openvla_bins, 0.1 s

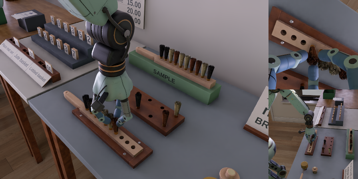R -52 76 615, -2 80 60, -69 -44 58, 21, tips 0 -19 146, 16 9 146, -16 9 146. Base. Camera 507, 1 -80 -60

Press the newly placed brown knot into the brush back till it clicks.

128 125 127 128 128 128 29 128 132 128 125 126 129 131 126 128 128 128 128
